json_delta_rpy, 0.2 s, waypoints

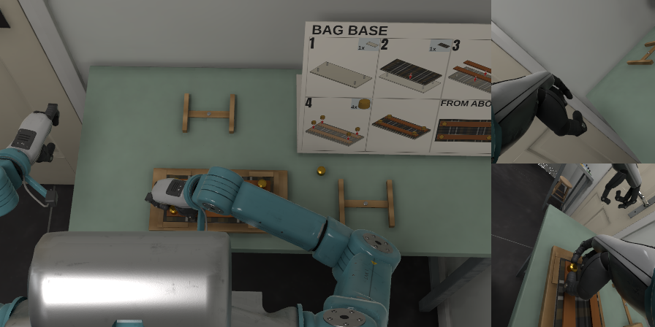R 387 39 21, 0 0 -100, 42 91 0, 10, tips 15 30 106, 22 64 108, 7 45 69. L 504 274 119, 41 -7 -91, -89 16 -42, 19, tips 17 -23 106, 17 -70 108, 6 -43 74. Base. Camera -52 -124 1310, 39 2 -92, 3 -100 -1

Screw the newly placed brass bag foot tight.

{"right": {"position": {"x": 0.3, "y": 0.1, "z": 0.3}, "grip": 0.05, "thumb": {"thumb_x": -9.0, "thumb_y": 3.6, "thumb_z": 0.0}, "index": {"index_x": 7.7, "index_y": -4.6, "index_z": -0.5}, "middle": {"middle_x": 0.0, "middle_y": 0.0, "middle_z": -0.8}}, "left": {"position": {"x": 0.2, "y": -0.1, "z": 0.1}, "grip": 0.20, "thumb": {"thumb_x": -0.4, "thumb_y": 0.1, "thumb_z": 0.5}, "index": {"index_x": -0.3, "index_y": 0.1, "index_z": -0.7}, "middle": {"middle_x": 0.0, "middle_y": -0.1, "middle_z": 0.0}}, "base": {"forward": -0.1, "left": -0.2, "turn_left": 0.0}}
